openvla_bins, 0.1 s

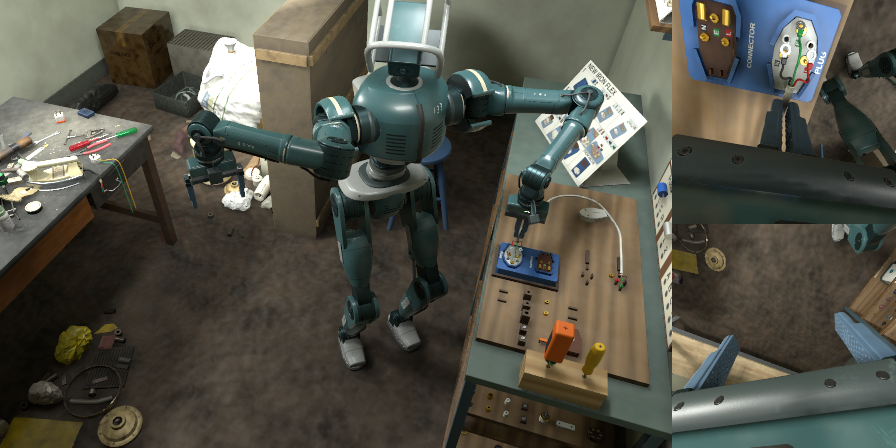R -296 -68 1386, 0 72 69, 94 -25 25, 110. L 543 27 1626, 1 73 69, -94 -23 26, 6. Base. Camera 1253, 0 -72 -69

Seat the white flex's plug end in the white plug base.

128 128 128 128 128 128 255 128 128 128 128 128 128 1 128 128 128
